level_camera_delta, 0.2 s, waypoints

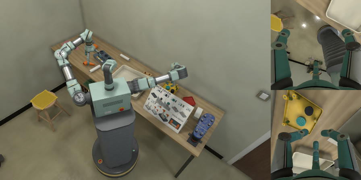R 426 1270 1213, -1 100 0, -61 0 -79, 38, tips 0 -31 145, 21 12 144, -21 12 144. L -357 1005 1261, 0 100 0, 94 0 33, 142, tips 0 82 147, 71 -41 147, -71 -41 147. Base. Camera 1429, 4 75 66, 100 -5 0

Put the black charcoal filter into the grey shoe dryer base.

R553577522500500499516t500497502i509506503m491506503 L500500500500500500500 B499500500
